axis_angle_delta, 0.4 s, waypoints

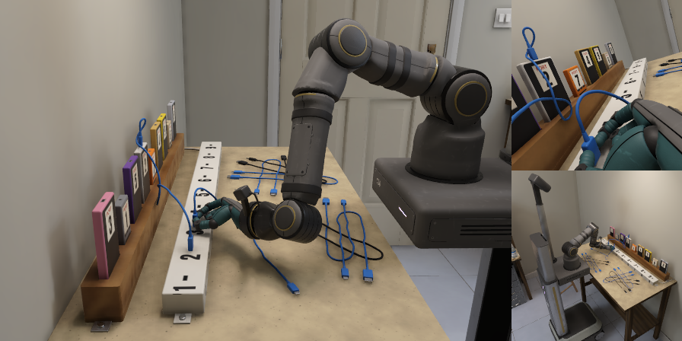R 561 99 863, 93 -4 -37, -2 -100 6, 5, tips 19 27 90, 15 50 92, 5 38 53. Base. Camera 484 907 1243, -4 -94 -33, -100 4 1

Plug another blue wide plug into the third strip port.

position: -1.0 0.0 0.7; rotation: 1.00 0.06 0.01 5.0; gripper: 0.8; thumb: 0.0 -0.2 0.0; index: 0.0 0.3 0.0; middle: 0.0 0.0 0.0
base: 0.0 0.0 0.0
